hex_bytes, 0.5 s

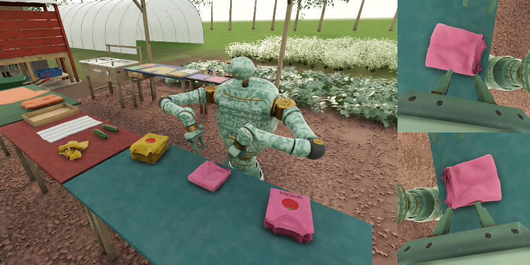R -2 649 994, 35 91 -24, -59 1 -81, 52. L 145 650 887, -35 90 26, 59 0 81, 50. Base. Camera 786, -1 48 88, 100 2 0

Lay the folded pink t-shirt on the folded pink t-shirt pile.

834B0F8DF8967CE8268368555018DC76F7E07F0854800800800
